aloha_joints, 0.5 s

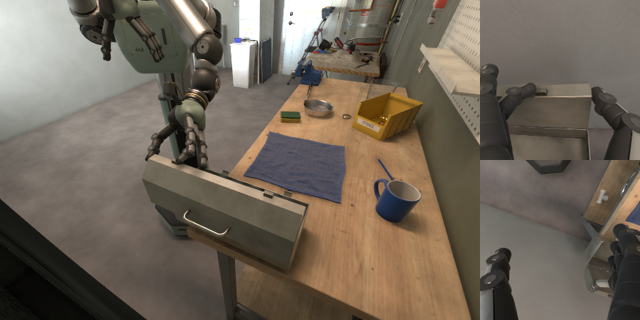R joints 145 -6 -116 79 -70 60 83, 481 70 384, 0 0 -100, 0 100 0, 126, tips 0 -75 145, 23 74 147, 0 74 147, -23 74 147. L joints 123 -20 144 98 46 -43 -106, 772 219 244, 88 -28 -37, -38 -89 -24, 70, tips 0 48 144, 23 -82 144, 0 -39 146, -23 -82 144. Torso joints 790. Camera 1146 383 527, -78 -1 -62, -1 100 -1
[2.148, -0.346, 2.508, 1.703, 0.810, -0.742, -1.847, 0.55, 0.000, 0.048, 0.144, 0.023, -0.082, 0.144, 0.000, -0.039, 0.146, -0.023, -0.082, 0.144, 2.534, -0.109, -2.033, 1.377, -1.223, 1.044, 1.442, 1.00, 0.000, -0.075, 0.145, 0.023, 0.074, 0.147, 0.000, 0.074, 0.147, -0.023, 0.074, 0.147, 0.790]

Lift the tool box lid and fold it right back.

[2.126, -0.338, 2.501, 1.624, 0.800, -0.678, -1.817, 0.43, 0.000, 0.032, 0.143, 0.023, -0.082, 0.144, 0.000, -0.014, 0.141, -0.023, -0.082, 0.144, 2.535, -0.111, -2.034, 1.375, -1.223, 1.045, 1.441, 1.00, 0.000, -0.075, 0.145, 0.023, 0.074, 0.147, 0.000, 0.074, 0.147, -0.023, 0.074, 0.147, 0.790]
